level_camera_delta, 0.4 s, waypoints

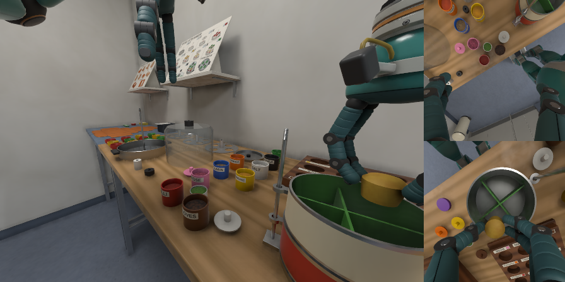R 199 83 149, 2 100 -6, -33 6 94, 31, tips 0 -25 145, 12 22 146, -12 24 146. L -84 -58 253, -1 100 0, 16 0 -99, 126, tips 0 82 142, 12 -81 143, -12 -81 142. Base. Head 46 14. Camera 228, 0 25 97, 100 0 0

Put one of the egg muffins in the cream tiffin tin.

R499525499500500500496t500502499i500500500m500497499 Lt500501500i500500500m500500500 B500500500 E499500
